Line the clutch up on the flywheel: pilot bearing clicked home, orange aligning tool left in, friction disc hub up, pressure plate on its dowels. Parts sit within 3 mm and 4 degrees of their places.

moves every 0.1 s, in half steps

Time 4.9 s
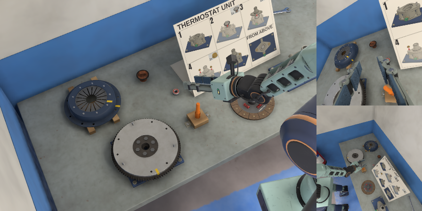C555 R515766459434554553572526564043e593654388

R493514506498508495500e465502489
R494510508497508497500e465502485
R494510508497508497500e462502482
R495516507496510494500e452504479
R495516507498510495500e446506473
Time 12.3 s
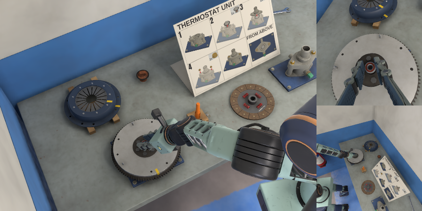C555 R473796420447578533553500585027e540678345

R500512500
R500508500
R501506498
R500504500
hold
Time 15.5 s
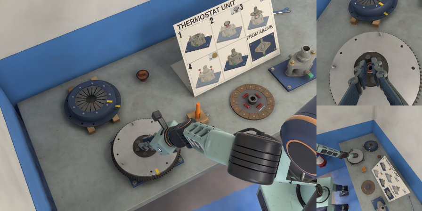C555 R473798420447578533553500585014e538680344

R500520500
R500524500
R500528500
R497502501501500498500
R497502501499500497500
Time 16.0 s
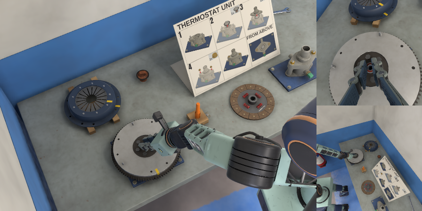C555 R473799420446577534553500585014e538681343

hold
hold
hold
hold
R503494499
R504484500
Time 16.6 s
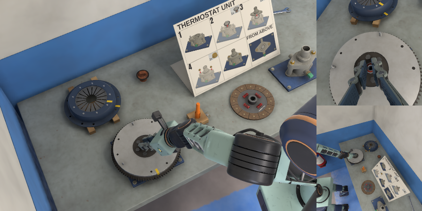C555 R473798420447578533553500585014e539680344

R506466501
R508456501
R506468501e523476501
Re498508475
Re484526461
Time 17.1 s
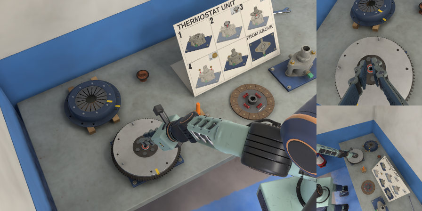C555 R474791420447578533553500585014e544674344

R500498500501500498528e487528460
R517472507e514494482
R533444514e548452514
R556440526498502499500e563440531
R571454537e559448536
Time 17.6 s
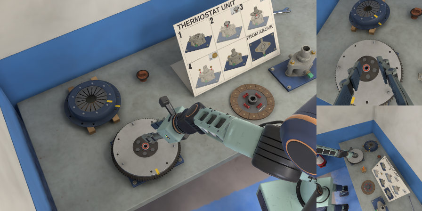C555 R480783422447578533553500585042e551669343

R586474548499502497500e544462534
R602490557499504497500e526476526
R606498557e513488525
R606502557499504497500e511488535
R601510554e509488550
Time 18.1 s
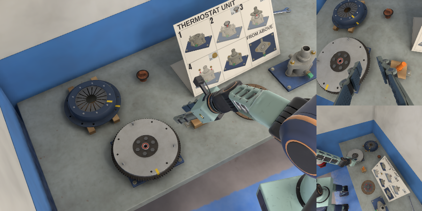C555 R509778437450579534556500583042e559662351

R593520551499504497500
R578526542
R556526531
R535524519501502498500
R518520510
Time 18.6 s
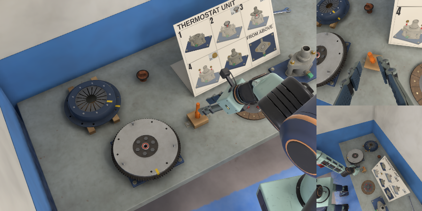C555 R528784447451580534557500582042e555664363

R506512502
hold
hold
R497504503
R491510507
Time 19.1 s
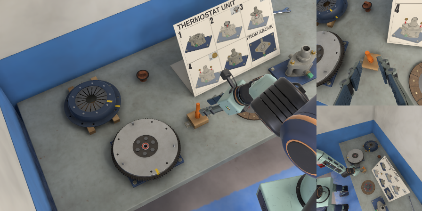C555 R528786448451580535558500582042e552665364

R484518513
R476524516
R472528519e455536513
R474528519e458536512
R478524515e468528513
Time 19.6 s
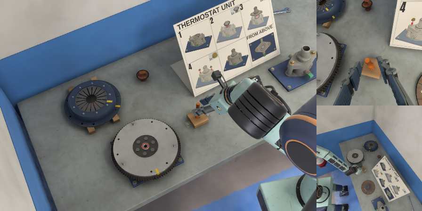C555 R521793453451580534558500582042e542673368

R484516511e481518509
R491512505500500500500e487512505
R494506504e493508501
hold
hold
hold
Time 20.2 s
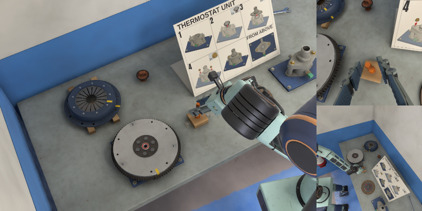C555 R519795454451580534558500582042e539676369

R500500500500500500460
R500500500500500500460
R500500500500500500460
hold
hold
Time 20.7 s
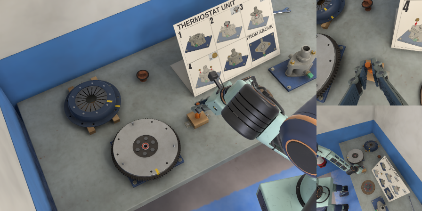C555 R519795454451580534558500582012e539676369

hold
hold
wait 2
R500496500
R500488500
R502476501
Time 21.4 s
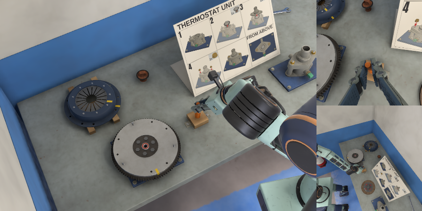C555 R519794454451580534558500582012e540675369

R499464497
R491454492500496500500
R477450483500492500500e543464475
R462452473500486500500e542468472
R443458460500478500500e534474476
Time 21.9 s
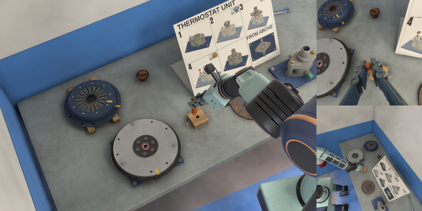C555 R515782450449580531553500585012e551666364

R424466448500472500500e523484477
R413478439500468500500e509496480
R407486434500464500500e496504483
R404492430499462502500e486510487
R407498432499464502500e476516490
